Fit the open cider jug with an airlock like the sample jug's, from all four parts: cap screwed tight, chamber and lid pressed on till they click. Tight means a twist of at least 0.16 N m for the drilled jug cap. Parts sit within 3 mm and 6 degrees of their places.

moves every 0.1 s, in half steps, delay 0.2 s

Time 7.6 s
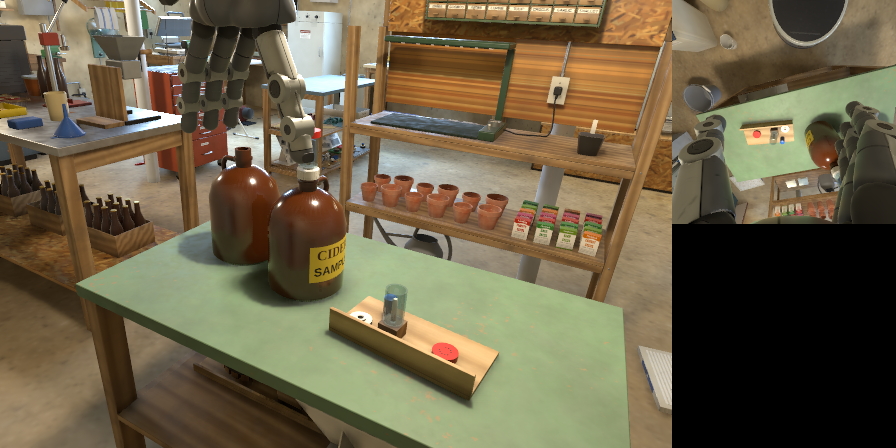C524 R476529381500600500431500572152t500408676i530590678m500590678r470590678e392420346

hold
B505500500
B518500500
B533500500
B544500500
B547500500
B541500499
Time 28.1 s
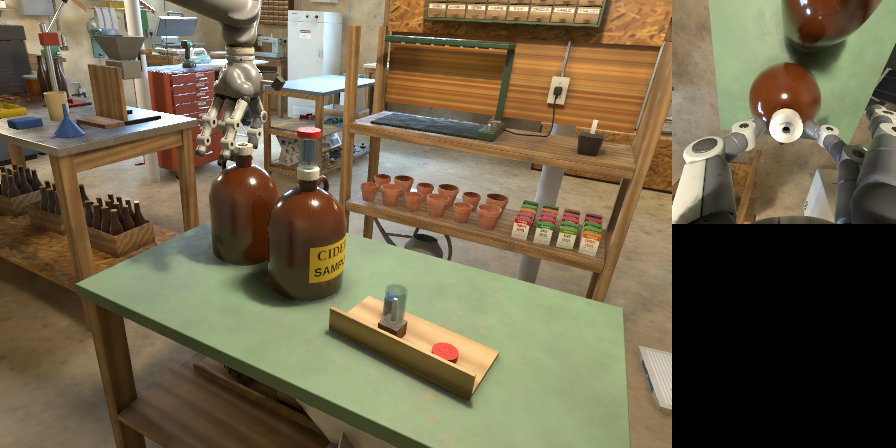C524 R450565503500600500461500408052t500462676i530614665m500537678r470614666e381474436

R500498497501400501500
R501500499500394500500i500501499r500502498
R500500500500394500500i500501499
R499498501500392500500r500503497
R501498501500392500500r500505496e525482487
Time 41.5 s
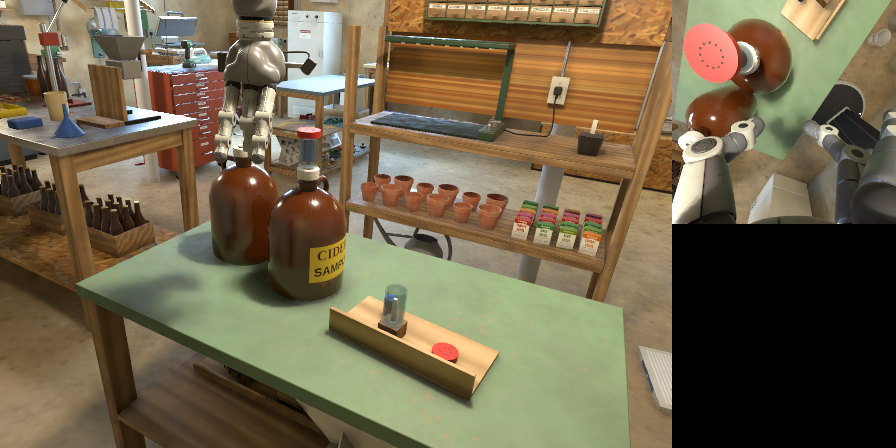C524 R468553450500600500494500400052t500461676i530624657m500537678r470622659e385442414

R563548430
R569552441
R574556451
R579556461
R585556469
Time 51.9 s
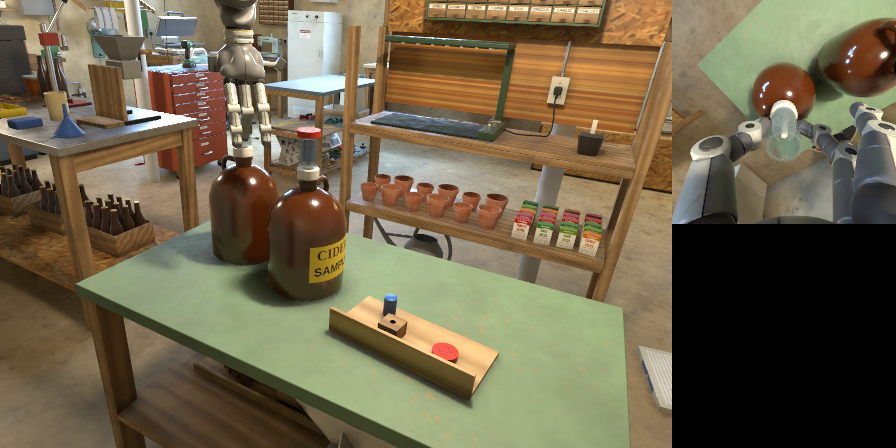C524 R450557503500600499538499407034t500470675i530595677m500528678r470594676e388463430

Rt500492500i500509496m500507500r500509496
R500500500t500492500i500517491m500507500r500517491
Ri500518489r500517490
Ri500514491r500516489
Ri500512491r500514489
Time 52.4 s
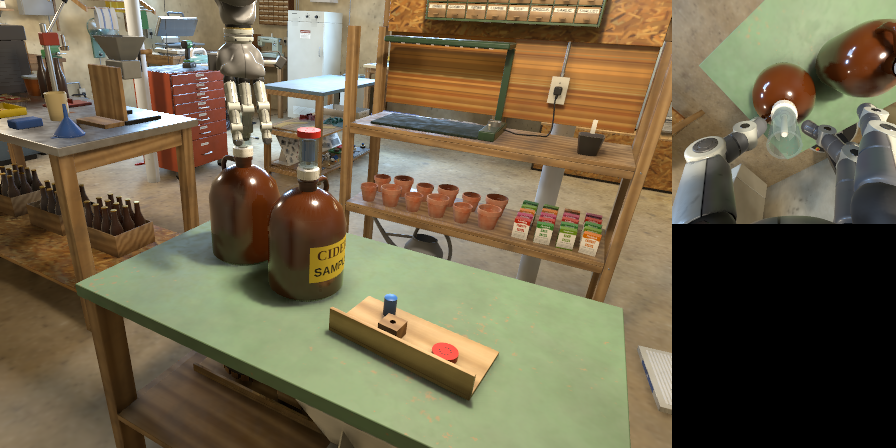C524 R450556503500600500538500407049t500463675i530606671m500535678r470605671e387462430

R500490500t500504500i500512490m500496500r500513490
R500472500
R500448500m500496500
R500430500t500504500m500496500
R511418494t500502500i500505496m500496499r500499501
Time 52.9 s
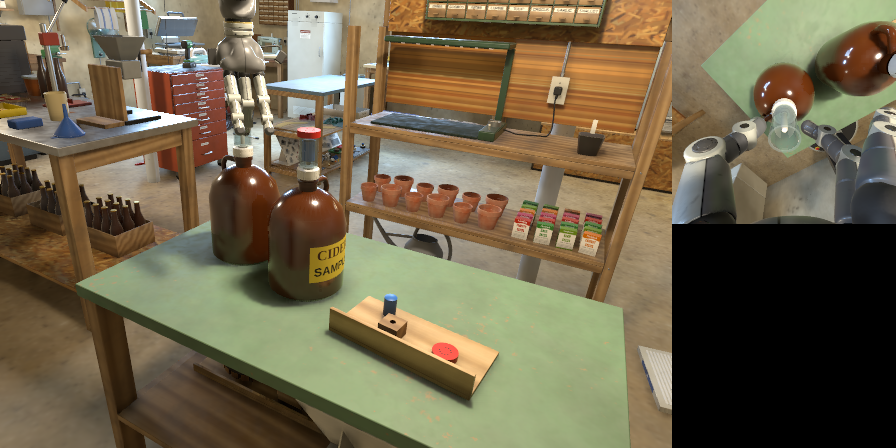C524 R450552503500600500538500407046t500464675i530619662m500533678r470625657e388461429

R532416486t500510498i500502498m500485496r500496503
R558430474t500502500i500504496m500496499r500499500
R583456465499498501500t500510498i500499500m500486497r500497502
R597478461t500497502i500503497m500507503r500503498
R603492461t500497501
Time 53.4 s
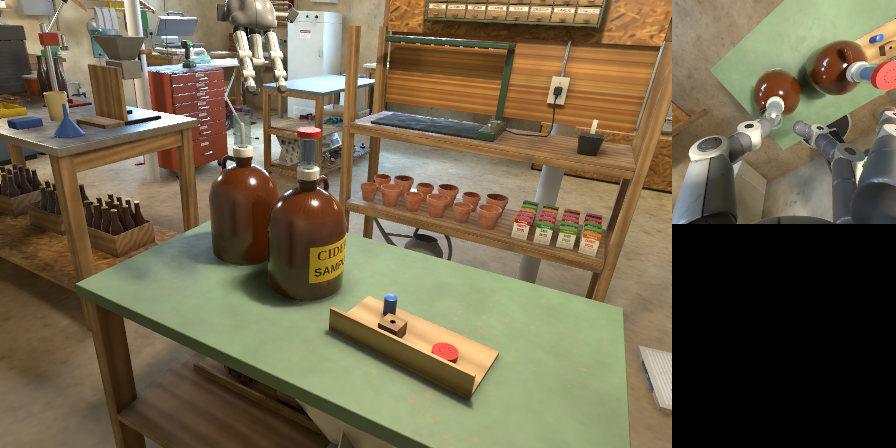C524 R459531499501600500538500408029t500470675i530622659m500523676r470622659e392455425

R600504458500498500500
R600514455
R595526454500498500500m500502500e556526497
R591536453
R585546450501498499500
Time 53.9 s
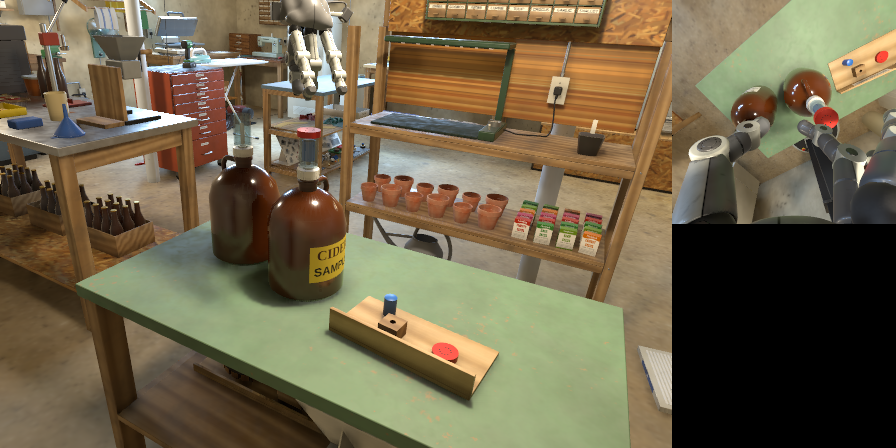C524 R487532487500600499540499408038t500468676i530624657m500529678r470625657e411458423

R577554448501496499500
R569564444
R562570446501498499500
R557576446501496499500
R550578445
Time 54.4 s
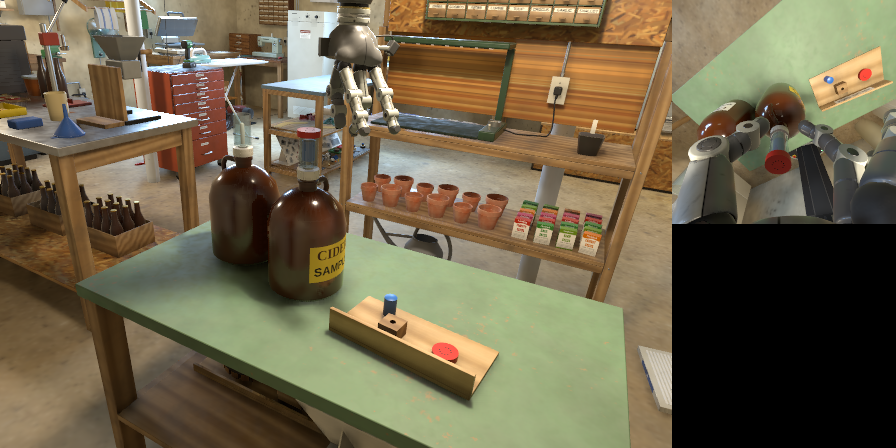C524 R509547473500600499542499409039t500468676i530624657m500530678r470625657e425465422

R544582443500498500500
R540584444
R536588446501498499500
R533588449501496499500
R530590446
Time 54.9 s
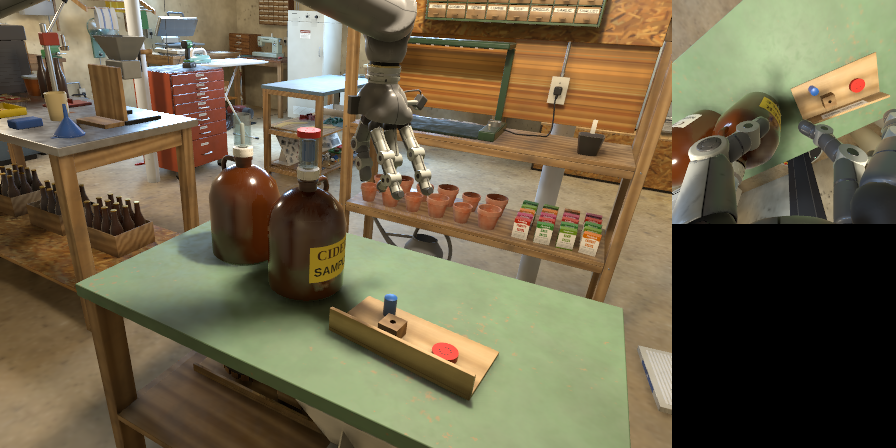C524 R522570457499600499545500411039t500468676i530624657m500530678r470625657e435473419

R527592449500498497500e525540499
R524594452
R520594454501498499500
R514586461
R511576470
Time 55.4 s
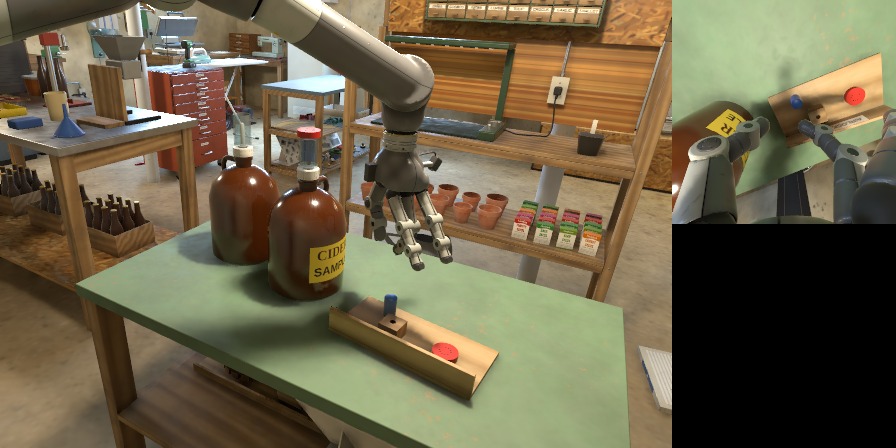C524 R530596443500600499547500412039t500468676i530624657m500530678r470625657e444484418

R506560481
R502544491
R501526496
R501510499499500499500
R500502500
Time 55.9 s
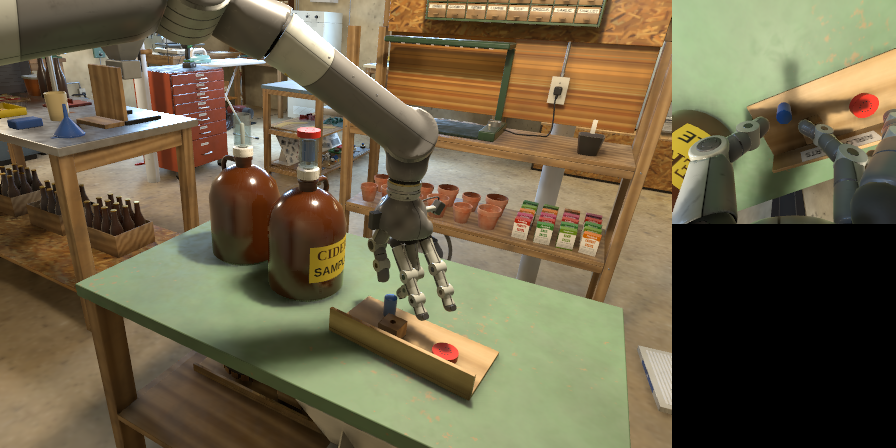C524 R532613437500600500548500412039t500468676i530624657m500530678r470625657e450494416

hold
hold
R500508500
R499518501
R499522501
R500522500
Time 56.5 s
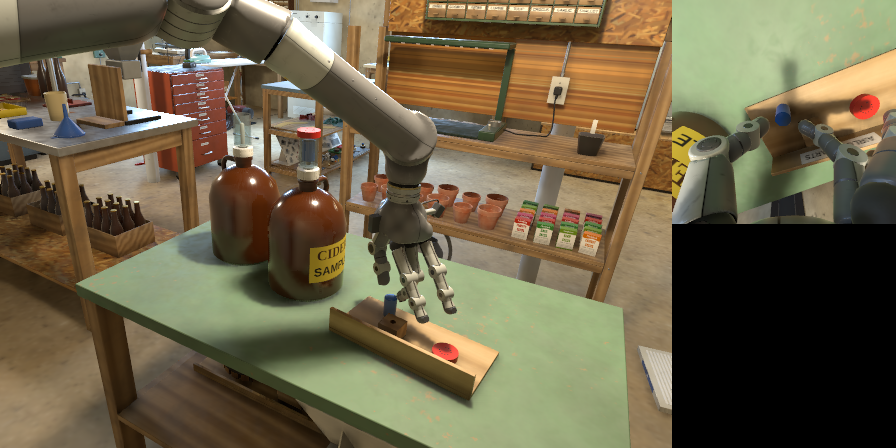C524 R532615437500600499548499412039t500468676i530624657m500530678r470625657e450495416

R500520497
R500514497
R500506500
hold
hold
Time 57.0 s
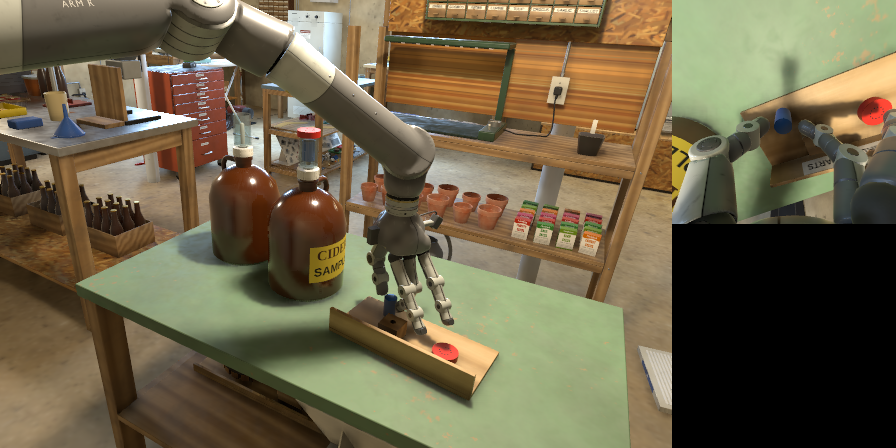C524 R532620437500600499548499412039t500468676i530624657m500530678r470625657e451499416

Rt500503500m500496500
Rt500511500m500488500
Rm500488500
Rt500504500m500497499
Rt500503499i500498502m500495498r500499501
Rt500505498i500495505m500491496r500495504
